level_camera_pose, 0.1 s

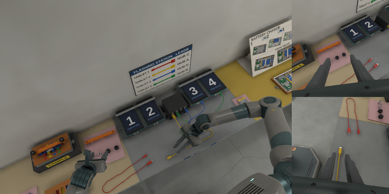R 44 1294 436, -57 76 -30, -47 0 88, 28. L -360 1067 346, -3 78 63, 100 0 5, 60. Base. Camera 2179, -10 84 53, 99 11 0
R511824359443576470453500588028 L410767337497578563600500505060 B500500500

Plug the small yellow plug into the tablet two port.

R503830355443577469453500588028
